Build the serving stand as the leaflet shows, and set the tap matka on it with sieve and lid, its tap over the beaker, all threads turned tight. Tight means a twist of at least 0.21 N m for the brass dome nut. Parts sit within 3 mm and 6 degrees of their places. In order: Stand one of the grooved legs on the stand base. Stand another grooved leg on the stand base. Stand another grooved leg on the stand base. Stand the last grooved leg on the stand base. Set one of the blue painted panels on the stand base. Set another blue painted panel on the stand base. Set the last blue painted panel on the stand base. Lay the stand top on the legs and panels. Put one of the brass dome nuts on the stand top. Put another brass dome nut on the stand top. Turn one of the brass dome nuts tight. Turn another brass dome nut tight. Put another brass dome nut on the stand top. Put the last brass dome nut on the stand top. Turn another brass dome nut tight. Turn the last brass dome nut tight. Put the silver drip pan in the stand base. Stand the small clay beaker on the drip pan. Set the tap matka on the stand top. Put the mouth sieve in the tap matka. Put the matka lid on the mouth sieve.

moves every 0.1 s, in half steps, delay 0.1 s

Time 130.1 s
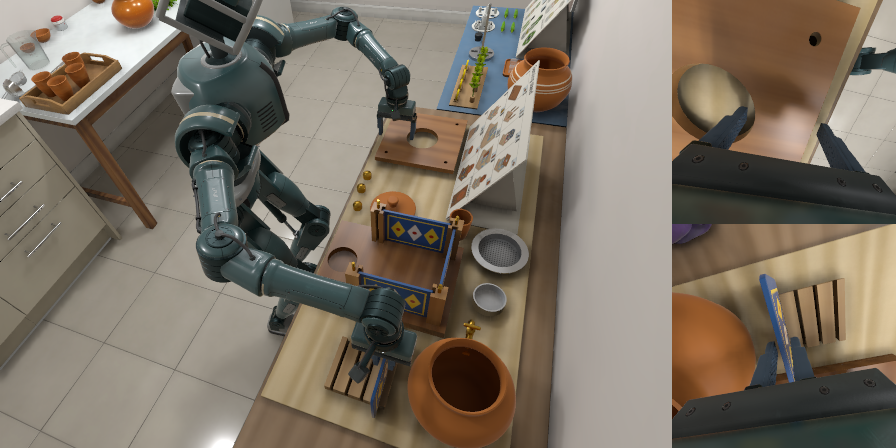C550 R506708330500600499406500534020e437646359 L531729531501600500406501535096e491661594

R500506500500498500480 L500506500500500500460
L500500500500500500460
L500500500500500500460
L500500500500500500460
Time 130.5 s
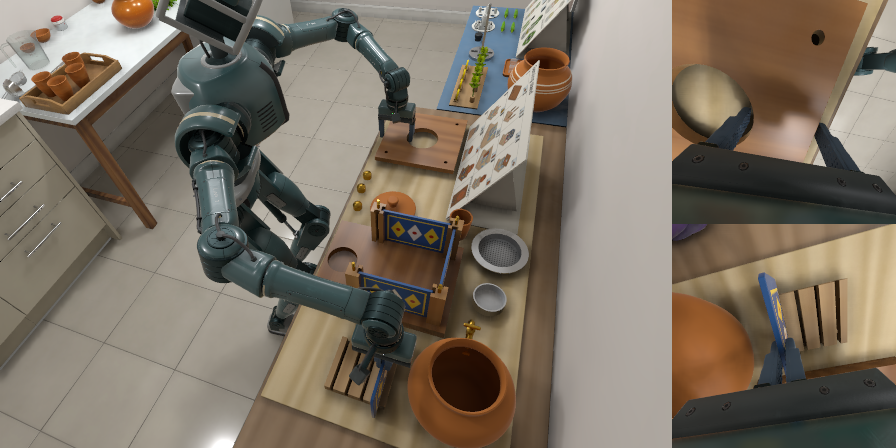C550 R506709330499600499406500533006e437646359 L531730531501600500406501535083e491662594

L500500500500500500460
L500500500500500500490
R500496498 L500496500500500500490
R500476498 L500484500500500500490
R500452500 L500470500
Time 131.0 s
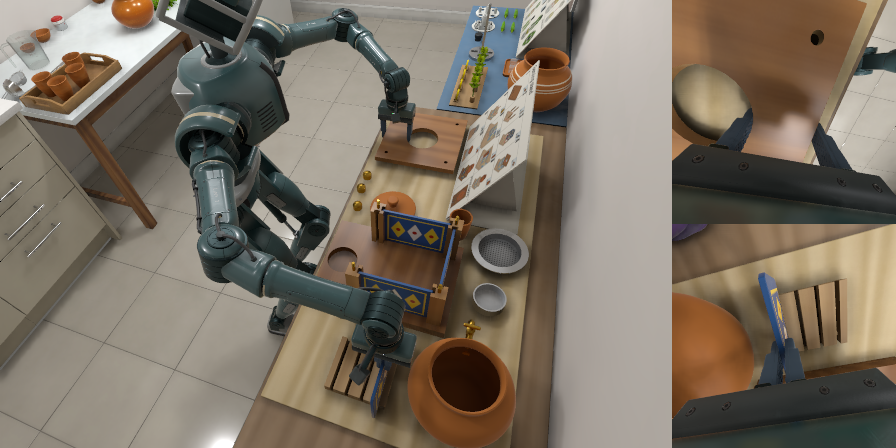C550 R506709330499600499406500533006e437646359 L531731531501600500406501535074e491662594

R500422502 L502452498
R501400504 L504440499
R505386507e513462507 L502448500
R512386512e520460512 L502464500
